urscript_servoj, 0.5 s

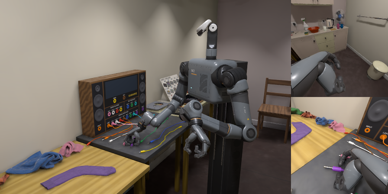R joints -7 31 -34 102 -8 -52 96, 502 -200 -1, 20 41 -89, 77 -63 -12, 10, tips 18 27 108, 26 65 108, 6 44 75, -13 40 67. L joints -10 19 -7 128 -25 -108 125, 427 406 211, 54 11 -84, 39 -91 13, 10, tips 18 -28 107, 26 -64 109, 6 -44 75, -13 -40 67. Torso joints 772. Base. Camera 942 1170 702, -36 -90 -25, -93 37 -1
servoj([-0.1155, 0.5398, -0.5906, 1.7849, -0.1404, -0.8989, 1.6825]) # right
rq_move(228) # right
set_thumb([0.018, 0.027, 0.108]) # right
set_index([0.026, 0.065, 0.108]) # right
set_middle([0.006, 0.044, 0.075]) # right
set_ring([-0.013, 0.040, 0.067]) # right
servoj([-0.1715, 0.3242, -0.1180, 2.2417, -0.4404, -1.8801, 2.1773]) # left
rq_move(228) # left
set_thumb([0.018, -0.028, 0.107]) # left
set_index([0.026, -0.064, 0.109]) # left
set_middle([0.006, -0.044, 0.075]) # left
set_ring([-0.013, -0.040, 0.067]) # left
set_torso([0.772])
set_base([0.000, 0.000, 0.0000])

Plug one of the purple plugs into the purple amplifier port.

servoj([-0.1163, 0.5383, -0.5917, 1.7817, -0.1411, -0.8982, 1.6834]) # right
rq_move(248) # right
set_thumb([0.018, 0.032, 0.108]) # right
set_index([0.025, 0.058, 0.109]) # right
servoj([-0.1703, 0.3242, -0.1182, 2.2408, -0.4404, -1.8806, 2.1772]) # left
rq_move(229) # left
set_thumb([0.018, -0.027, 0.107]) # left
set_base([0.000, 0.000, -0.0001])
